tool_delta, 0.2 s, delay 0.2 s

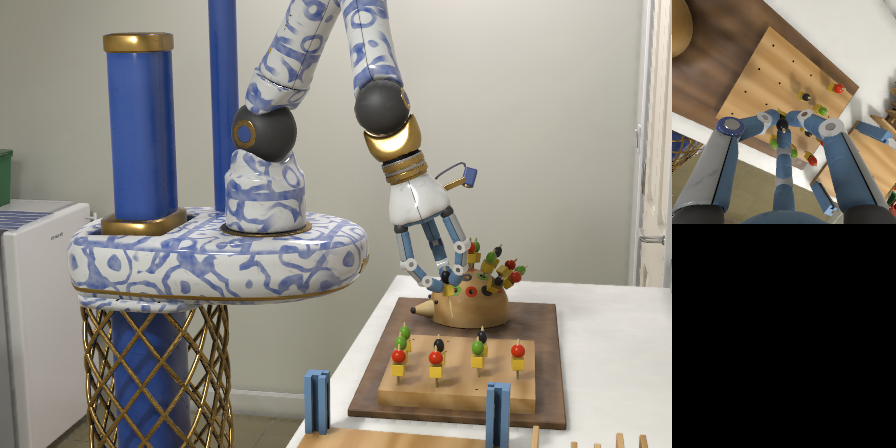R 150 359 1359, 35 93 -6, -10 -3 -99, 12, tips 0 -15 147, 9 6 146, -14 8 147. Base. Camera 503, 0 20 98, 100 1 0

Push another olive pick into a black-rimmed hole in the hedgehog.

R521410480528506497488t500507497i496497498m506494497 B500500500
